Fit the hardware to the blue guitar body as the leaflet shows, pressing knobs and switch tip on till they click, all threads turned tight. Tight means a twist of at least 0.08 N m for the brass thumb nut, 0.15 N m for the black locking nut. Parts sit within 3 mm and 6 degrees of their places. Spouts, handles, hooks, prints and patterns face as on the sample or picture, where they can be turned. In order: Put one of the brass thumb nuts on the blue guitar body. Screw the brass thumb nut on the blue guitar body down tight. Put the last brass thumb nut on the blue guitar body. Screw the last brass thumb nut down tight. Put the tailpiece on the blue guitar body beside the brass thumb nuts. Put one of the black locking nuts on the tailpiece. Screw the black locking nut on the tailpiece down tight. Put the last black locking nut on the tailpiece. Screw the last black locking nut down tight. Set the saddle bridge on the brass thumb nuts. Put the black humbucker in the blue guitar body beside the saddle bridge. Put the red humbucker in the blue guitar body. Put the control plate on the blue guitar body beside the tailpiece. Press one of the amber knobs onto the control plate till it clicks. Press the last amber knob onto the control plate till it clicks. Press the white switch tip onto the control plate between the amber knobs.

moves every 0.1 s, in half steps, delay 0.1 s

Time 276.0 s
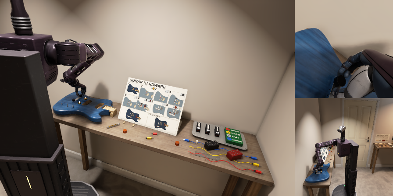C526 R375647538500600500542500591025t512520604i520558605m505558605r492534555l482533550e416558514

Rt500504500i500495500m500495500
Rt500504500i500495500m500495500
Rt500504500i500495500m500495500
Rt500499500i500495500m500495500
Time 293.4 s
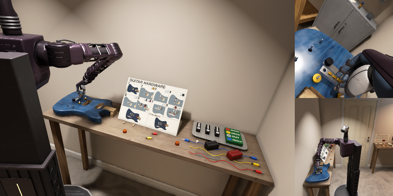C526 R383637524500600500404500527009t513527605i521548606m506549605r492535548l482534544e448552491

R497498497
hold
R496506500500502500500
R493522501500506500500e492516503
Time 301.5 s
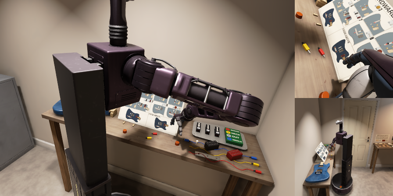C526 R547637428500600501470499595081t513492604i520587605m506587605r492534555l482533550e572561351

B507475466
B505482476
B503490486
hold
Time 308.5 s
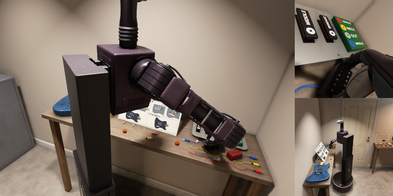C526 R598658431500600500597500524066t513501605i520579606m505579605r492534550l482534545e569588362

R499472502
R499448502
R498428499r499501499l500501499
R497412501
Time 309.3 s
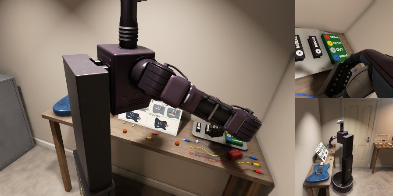C526 R598632431500600500597500525066t513501605i520579606m505579605r491535548l482535543e575576358

R426440510e527404533
R396474515e522396561
R383492514e512394590
R384498512
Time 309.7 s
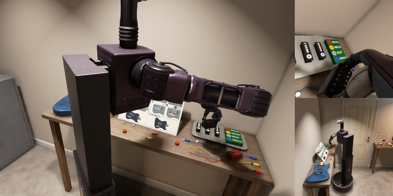C526 R583622433500600501597500525066t513501605i520579606m505579605r491536547l482535543e580557364

R385500510
R385498510e461414638
R387500511e444424643
R391500510e436442631
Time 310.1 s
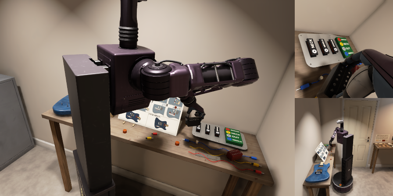C526 R562622435500600501597500525066t513501605i520579606m505579605r491536547l482535543e578540386

R405500510e435464607
R432498506e450476572
R464500502e471488538
hold
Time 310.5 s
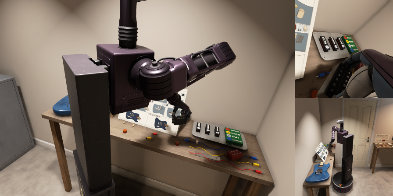C526 R545622437500600500597500524066t513501605i520579606m505579605r491536547l482535543e566532408

hold
hold
R497498501
B500501504
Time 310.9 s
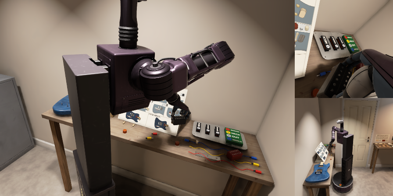C526 R545622437500600500597500524066t513501605i520579606m505579605r491536547l482535543e565531409

B499502511
B499504519
B498505526
B498507534
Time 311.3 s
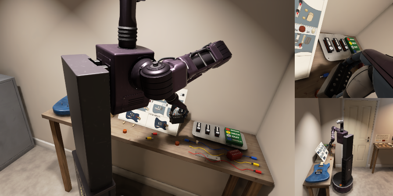C526 R543622440500600500596500528066t513501605i520579606m505579605r491536547l482535543e564531413

B497509542
B497510550
B496511555
B496512561
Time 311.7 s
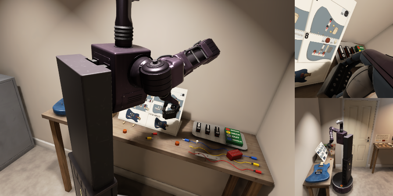C526 R533622452500600500592500540066t513501605i520579606m505579605r491536547l482535543e558531426

B495514566
B495514572
B494515576
B494516580
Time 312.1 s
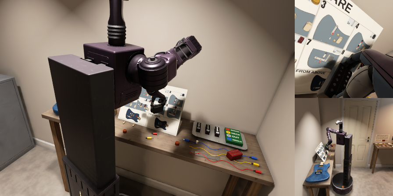C526 R514622467500600500582500557066t513501605i520579606m505579605r491536547l482535543e545531446

B493517584
B494517586
B493517588
B493518588
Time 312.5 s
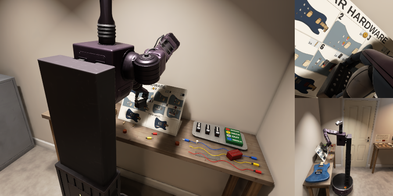C526 R488622480500600500566500575066t513501605i520579606m505579605r491536547l482535543e523531466

B493518587
B494518589
B494517586
B494517585
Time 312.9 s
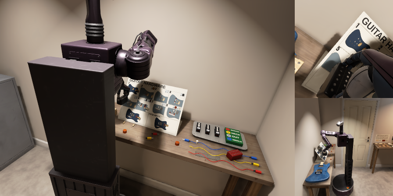C526 R458622487500600500545500589066t513501605i520579606m505579605r491536547l482535543e496531482

B493516582
B494515578
B494514573
B495514570
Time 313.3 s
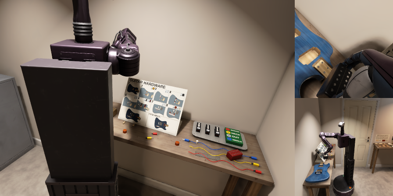C526 R430622487500600500523500597066t513501605i520579606m505579605r491536547l482535543e467531491

B495513564
B496512558
B497510552
B497509545
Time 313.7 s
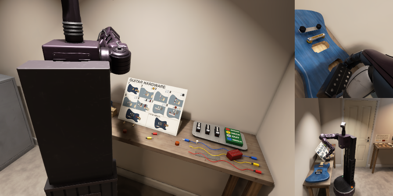C526 R407622481500600500504500600066t513501605i520579606m505579605r491536547l482535543e440531492

B498508538
B498506529
B499504522
B499503515
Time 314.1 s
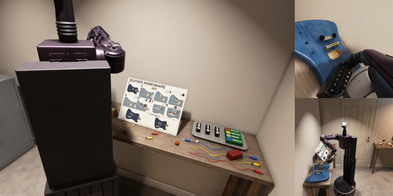C526 R397622477500600500495500600066t513501605i520579606m505579605r491536547l482535543e428531491

hold
hold
hold
hold
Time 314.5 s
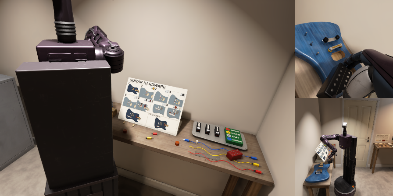C526 R396622476500600500493500600066t513501605i520579606m505579605r491536547l482535543e426531491

hold
hold
R496498529500508500500
R494498560500516500500
R491498587500522500500e536490513
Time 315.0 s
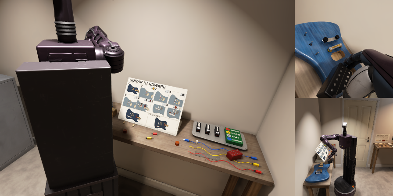C526 R396622478500600500495500600066t513501605i520579606m505579605r491536547l482535543e427531491

R491500598500524500500t500520500i501490501m499488500r500501500e530492511
R489498604502526501500e525494508
R486496605502528501500e532516516
R487496603502528501500e534528517
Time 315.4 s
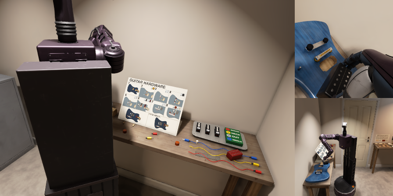C526 R394622499500600500513500599066t513501605i521579606m505579606r492536547l482535543e435531494

R489502602500526500500
R492522590500522500500
R492542570502518501500e498556506
R494558539502512501500e496572505
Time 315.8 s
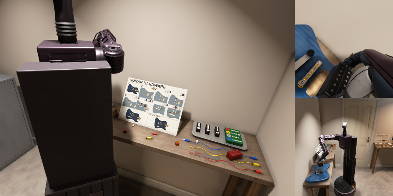C526 R393624519500600499530501595066t513501605i521579606m505579606r492536547l482535543e438539496

R496562514
R499542497
hold
R500500496
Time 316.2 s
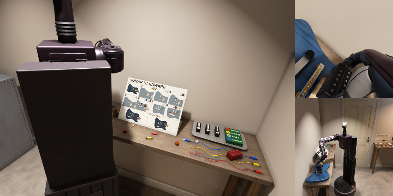C526 R392634522500600499533501594066t513501605i521579606m505579606r492536547l482535543e437548496

hold
R499500497
R500510496
R500532494501500498500
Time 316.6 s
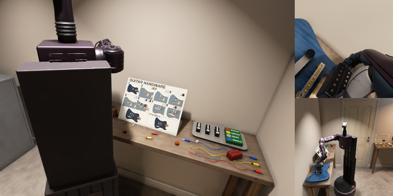C526 R392635522500600500533500594066t513501605i521579606m505579606r492536547l482535542e437548496

R502544494e502544496
R500544496e500552496
R501532498t501520500i499490501m500488499
R499522497
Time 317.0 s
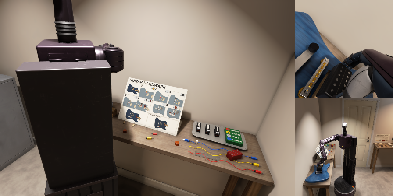C526 R392643522501600500533500594066t513501605i521579606m505579606r492536547l482535542e437557496

R499510497
R500506496
R499506497
R499506497
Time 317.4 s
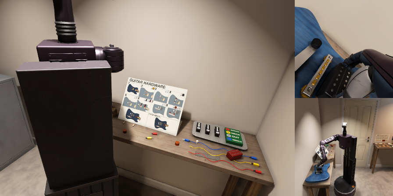C526 R393646522500600500533500594066t513500605i520579606m505579606r492536547l482535543e437559495

R499504497
hold
R499500497
hold
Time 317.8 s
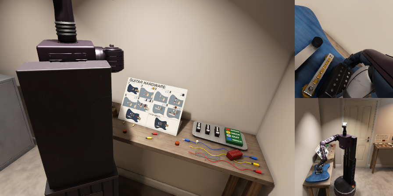C526 R392647522500600500533500594066t513500605i520579606m505579606r492536547l482535542e437559495

hold
R499508497
R499520497
R500526496e502532494
R501522498e509532495
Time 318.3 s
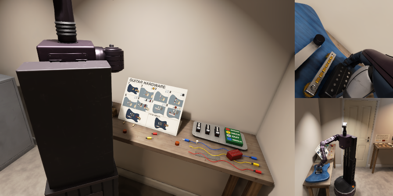C526 R392650522500600500533500594066t513500605i520579606m505579606r492536547l482535542e436563494

R501514498
hold
hold
hold
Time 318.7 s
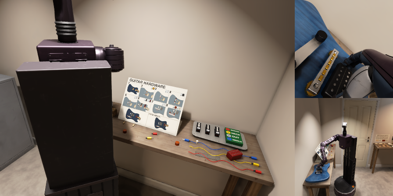C526 R393652522501600500533500594067t513500605i520579606m505580606r492536547l482535542e437565494

Rt501510501i499495501m500494500
Rt501500500i500499500m500499500
Rt500498500i500502500m500502500
Rt500497500i500503500m500503500
hold
Rt500496500
Rt500495500i500503500
Rt500494499i501504499
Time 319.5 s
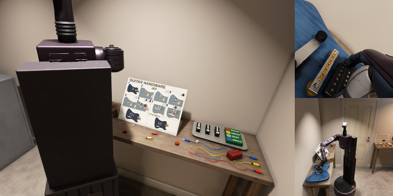C526 R392652522500600500533500594067t513501606i520580606m505581606r492536547l482535542e437565494

R499492497t500493498m500502500
R499474497500500500500t501492498i501506498
R499448497t500490497i500507498m500506500r500500502l500499501
R501424498t500495499i500506498m500504500r500498505l501498504
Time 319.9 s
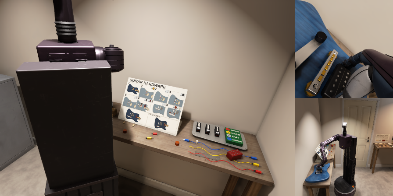C526 R392649522500600500533500594075t513495604i520581607m505583606r492536547l482535543e438562495

R500404494t500498500r500497504l500499503e519426517
R499392487500498500500r500498505l500499505e520416515
R501406461500488500500r500501503
R507442423500476500500t500501500r500501503l501499503
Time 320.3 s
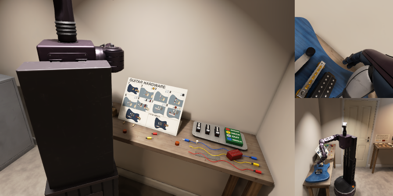C526 R392630521500600500532500595081t513491604i520587605m505587606r492534553l482533547e443548498

R513474393501468498500r500500502l501499502
R515492378499464497500l500500501e481460494
R514500375498462499500l500500501e465458490
R511502377498462499500e449464483
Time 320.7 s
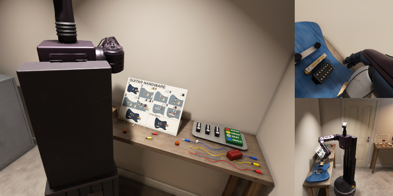C526 R394625504500600501515499599081t513492604i520587605m505587606r492534555l482533550e443543498

R510502385498466499500e440474477
R510500400500470500500e432474471
R508500425498478499500e446480475
R504500460498488499500
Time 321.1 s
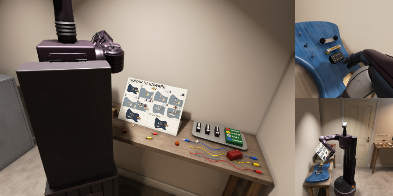C526 R397625480500600501489499599081t513492604i520587605m505587606r492534555l482533550e430535493

hold
hold
hold
R498500499
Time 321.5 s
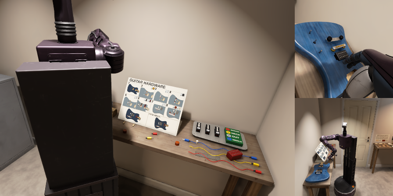C526 R397625477500600500486500599081t513492604i520587605m505587606r492534555l482533550e429535493

hold
B500499498
B500498493
B500495486
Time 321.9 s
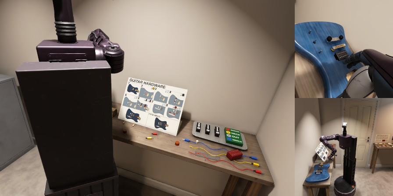C526 R398625477500600500486500599081t513492604i520587605m505587606r492534555l482533550e430535493

B500491477
B500488469
B500486462
B499483455
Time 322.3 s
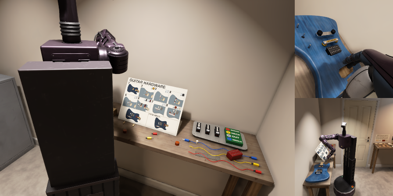C526 R407625480500600500493500600081t513492604i520587605m505587606r492534555l482533550e438535493

B499480449
B499478442
B499477437
B498475431
